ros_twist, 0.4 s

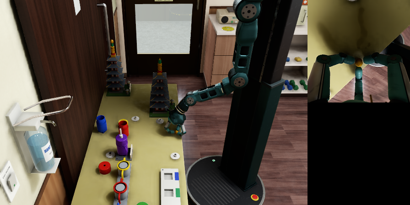R 305 -160 725, 0 0 -100, -90 43 0, 24, tips 0 -20 136, 18 10 136, -18 10 136. Base. Camera 1076 825 1808, -44 -69 -57, -84 54 -1

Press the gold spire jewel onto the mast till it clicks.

twist: {linear: {x: 0.000, y: 0.000, z: -0.008}, angular: {x: 0.00, y: 0.00, z: 0.00}}
gripper: {position: 0.012}
thumb: {thumb_x: 0.000, thumb_y: 0.007, thumb_z: 0.001}
index: {index_x: -0.008, index_y: -0.005, index_z: 0.000}
middle: {middle_x: 0.005, middle_y: -0.003, middle_z: 0.002}
cmd_vel: {linear: {x: 0.000, y: 0.000}, angular: {z: 0.000}}
